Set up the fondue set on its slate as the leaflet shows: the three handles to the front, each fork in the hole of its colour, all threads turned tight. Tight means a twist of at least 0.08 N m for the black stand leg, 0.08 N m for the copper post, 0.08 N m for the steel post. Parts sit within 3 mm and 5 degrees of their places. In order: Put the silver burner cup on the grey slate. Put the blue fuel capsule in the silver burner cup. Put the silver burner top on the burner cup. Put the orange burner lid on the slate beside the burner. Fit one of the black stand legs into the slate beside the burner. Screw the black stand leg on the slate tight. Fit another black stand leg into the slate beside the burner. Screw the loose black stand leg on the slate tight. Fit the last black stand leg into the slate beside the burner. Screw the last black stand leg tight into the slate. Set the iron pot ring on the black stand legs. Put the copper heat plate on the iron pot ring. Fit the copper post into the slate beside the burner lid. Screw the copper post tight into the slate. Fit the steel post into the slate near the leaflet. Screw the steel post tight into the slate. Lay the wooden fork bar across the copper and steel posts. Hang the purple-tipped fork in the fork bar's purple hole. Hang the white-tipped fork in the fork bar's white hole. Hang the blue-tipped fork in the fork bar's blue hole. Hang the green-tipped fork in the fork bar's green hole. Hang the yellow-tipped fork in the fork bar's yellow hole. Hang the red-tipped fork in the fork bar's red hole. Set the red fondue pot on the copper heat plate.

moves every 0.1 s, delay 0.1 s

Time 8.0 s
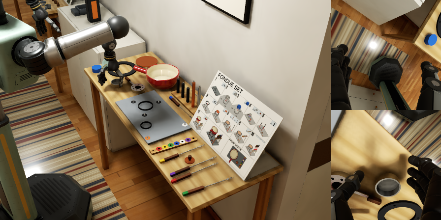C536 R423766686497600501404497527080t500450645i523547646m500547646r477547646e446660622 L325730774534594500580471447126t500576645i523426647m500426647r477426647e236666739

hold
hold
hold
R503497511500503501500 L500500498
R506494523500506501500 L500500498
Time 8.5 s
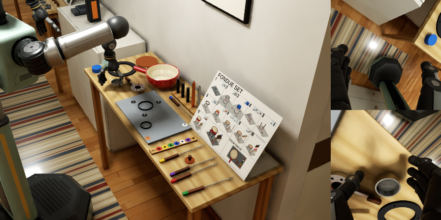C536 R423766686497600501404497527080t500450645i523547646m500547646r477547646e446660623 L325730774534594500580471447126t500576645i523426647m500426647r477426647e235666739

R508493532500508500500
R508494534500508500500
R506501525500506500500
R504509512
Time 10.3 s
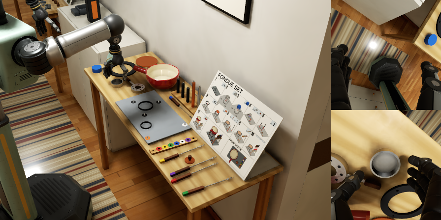C536 R427766702496600501408496539080t500450645i523547646m500547646r477547646e440663634 L325730774534594500580471447126t500576645i523426647m500426647r477426647e235666739

R499521499e498509505
R500517499e498506504
R500509498
hold
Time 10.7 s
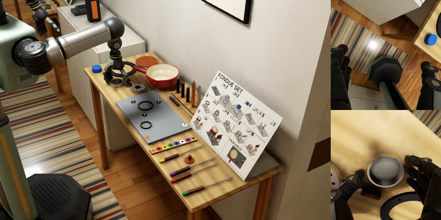C536 R427774702496600501408496539080t500450645i523547646m500547646r477547646e439667636 L325730774534594500580471447126t500576645i523426647m500426647r477426647e236666739

hold
R500501499
Rt500502500i500498500m500498500r500498500
Rt500505500i500494500m500494500r500494500
Rt500508500i500491500m500491500r500491500
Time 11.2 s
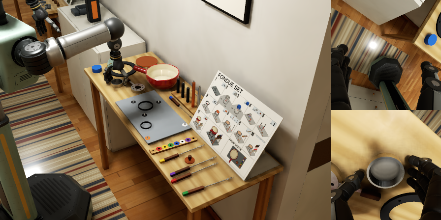C536 R427774702496600501408496539079t500451645i523547646m500547646r477547646e439667636 L325730774534594500580471447126t500576645i523426647m500426647r477426647e236666739

Rt500511500i500489500m500489500r500489500
Rt500510500i500489500m500489500r500489500
Rt500505500i500495500m500499500r500495500
Rt500498500i500495500r500495500
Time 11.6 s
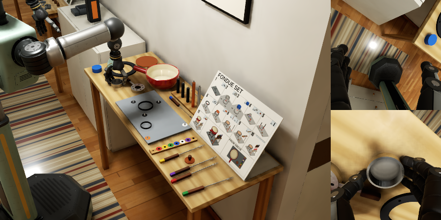C536 R427774702496600501408496539064t500458645i523535646m500539647r477535646e439667636 L325730774534594500580471447126t500576645i523426647m500426647r477426647e236666739

Rt500506500i500499500m500496500r500499500
Rt500512498i500496499m500492499r500496499
Rt500518497i500494499m500489499r500494499
R500500499
R500496499t500517497i500492499m500487499r500492499
R500490498i500491499
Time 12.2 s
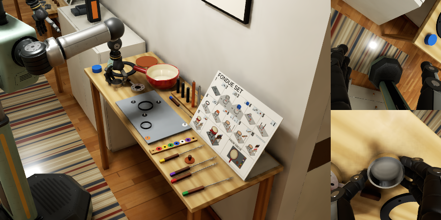C536 R427774702496600501408496539062t500460645i523533646m500540647r477533646e439667636 L325730774534594500580471447126t500576645i523426647m500426647r477426647e236666739

R504484493m500486498
R509480486500501500500t500517497i500492499
R519476473500505500500
R527475461500510500500
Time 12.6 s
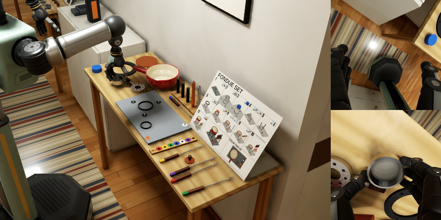C536 R429768699497600501408496540062t500460645i523533646m500540647r477532646e441663632 L325730774534594500580471447126t500576645i523426647m500426647r477426647e236666739

R533477453500513500500e519483452
R535483451500514501500e516487451
R537490449500516501500e514493449
R536497448499516500500
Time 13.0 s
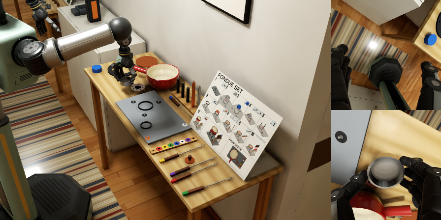C536 R445758679496600502418496558062t500460645i523533646m500539647r477532646e450657612 L325730774534594500580471447126t500576645i523426647m500426647r477426647e236666739

R537502447499515500500
R537506448500515500500
R535509450500513500500e503506458
R531511455500510500500e500504466
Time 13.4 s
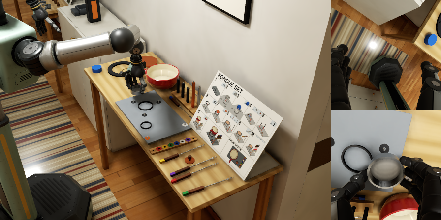C536 R461759657497600503434496575062t500460645i523533646m500539647r477532646e454659589 L325730774534594500580471447126t500576645i523426647m500426647r477426647e235666739

R522514468500506500500e500507479
R513516480
R505510492
R501504497
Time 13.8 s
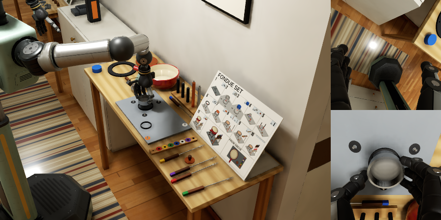C536 R469764645496600503440495580062t500460645i523533646m500539647r477532646e455662577 L325730774534594500580471447126t500576645i523426647m500426647r477426647e236666739

hold
hold
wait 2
R500502500
R500504500
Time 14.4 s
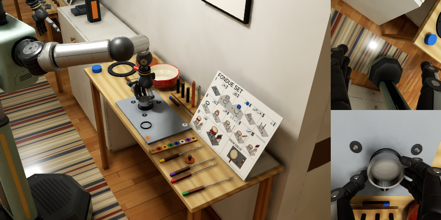C536 R470765644497600503440496580062t500460645i523533646m500539647r477532646e455663577 L325730774534594500580471447126t500576645i523426647m500426647r477426647e236666739

R500506500
R500506500
R499506500
R499506500
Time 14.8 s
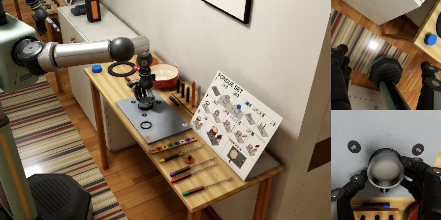C536 R470766645497600503440496580062t500460645i523533646m500539647r477532646e455663578 L325730774534594500580471447126t500576645i523426647m500426647r477426647e236666739

R500506500
R500506500
R499506500
R499506499
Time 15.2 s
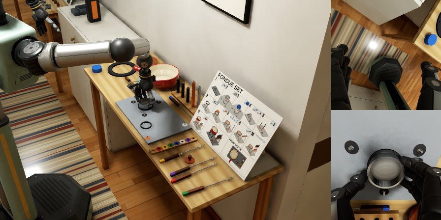C536 R470769645497600503440496580062t500460645i523533646m500539647r477532646e455665579 L325730774534594500580471447126t500576645i523426647m500426647r477426647e236666739

R500506499
R500506499
hold
R500500499
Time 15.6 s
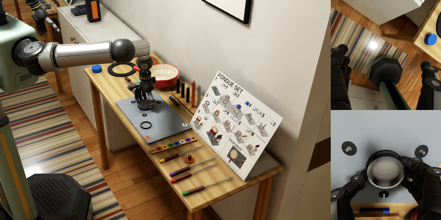C536 R470771645497600503440496580062t500460645i523532646m500539646r477532646e455666579 L325730774534594500580471447126t500576645i523426647m500426647r477426647e236666739

hold
R500501499
hold
hold
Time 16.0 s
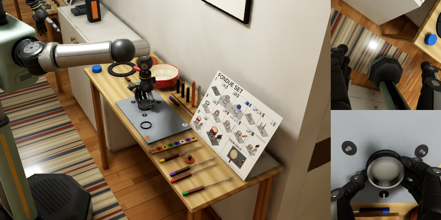C536 R470771645497600503440496580062t500460645i523532646m500539647r477532646e455666579 L325730774534594500580471447126t500576645i523426647m500426647r477426647e236666739

hold
Rt500510499i500496499m500493499r500496499
R499500499t500501500i500499500m500499500r500499500
Rt500499500i500501500m500501500r500501500
hold
Rt500499500i500501500m500501500r500501500
Ri500501500m500501500r500502500
Rt500496500i500505500m500505500r500505500
R500499499t500492500i500514500m500508500r500512500
R500494499t500492500i500513500r500512500
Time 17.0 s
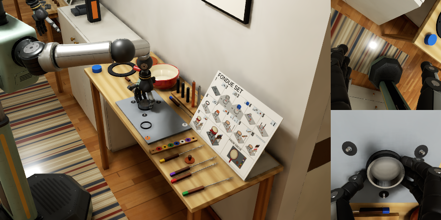C536 R470771645497600503440496580070t500456645i523536646m500543647r477536646e455666579 L325730774534594500580471447126t500576645i523426647m500426647r477426647e236666739

R500489499t500495500i500509500m500504500
R499484497t500499500i500503500m500501500
R500479494m500499500
R502472487504501500500
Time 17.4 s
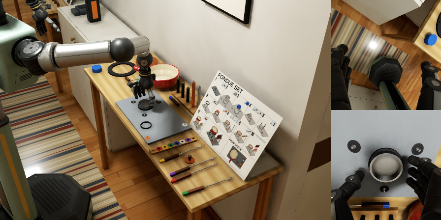C536 R470765645497600503440496580080t500450645i523547647m500548647r477546646e455664578 L325730774534594500580471447126t500576645i523426647m500426647r477426647e236666739

R504465479509501499500
R504459473512500499500m500499500
R505455470514500499500
R505455472514501499500
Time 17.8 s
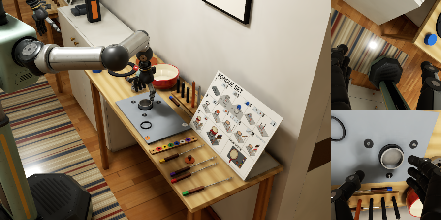C536 R472748636498598517440485579079t500451645i523547647m500548647r477547646e451662559 L325730774534594500580471447126t500576645i523426647m500426647r477426647e235666739

R504460475512501499500
R503469481508500499500
R503479487504500499500
R501489493502500500500
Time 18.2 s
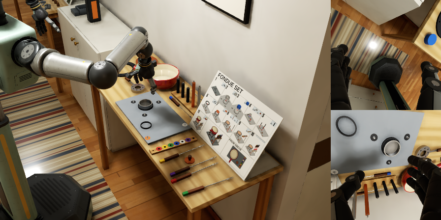C536 R474734627500595532440474576079t500451645i523547647m500547647r477547646e442668539 L325730774534594500580471447126t500576645i523426647m500426647r477426647e236666739

hold
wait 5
R499500500
hold
hold
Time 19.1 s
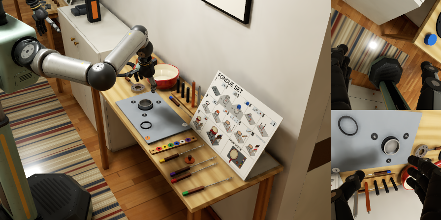C536 R474730626500594534440473576079t500451645i523547647m500547647r477547646e441669537 L325730774534594500580471447126t500576645i523426647m500426647r477426647e236666739

hold
R499501499 B503498496
B512492486
B525483471
B536474457
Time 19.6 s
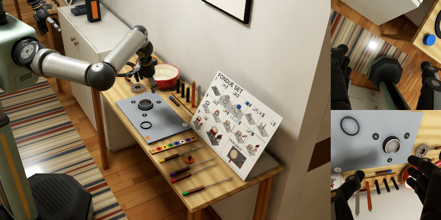C536 R475730625500594534441473576079t500451645i523547647m500547647r477547646e442669535 L327730774534594500579471447126t500576645i523426647m500426647r477426647e240666741

B542468449
B546465445
R500501498 B545467447
B539471453
